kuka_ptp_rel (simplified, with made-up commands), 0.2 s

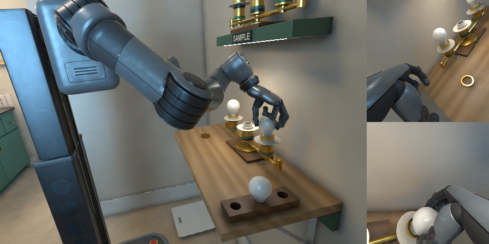R joints 31 46 -48 108 18 -98 98, 576 -233 168, -1 1 -100, 68 -74 -1, 49, tips 14 13 123, 26 79 125, 6 78 125, -13 41 58. L joints 25 90 -57 130 40 -33 45, 484 249 168, 0 0 -100, -90 45 0, 38, tips 17 -9 115, 27 -83 116, 6 -44 75, -13 -40 67. Torso joints 778. Base. Camera 124 -769 421, 26 91 -33, 95 -31 -9

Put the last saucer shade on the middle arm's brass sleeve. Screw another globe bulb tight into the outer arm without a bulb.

R: PTP_REL {A1 1.81, A2 -3.50, A3 -0.01, A4 -3.22, A5 0.17, A6 -6.90, A7 7.38}
R: GRIP(34.4)
R: SET_ring({ring_x -0.1, ring_y 0.8, ring_z -1.6})
L: PTP_REL {A1 -0.09, A2 0.08, A3 0.08, A4 0.23, A5 -0.26, A6 -0.13, A7 0.25}
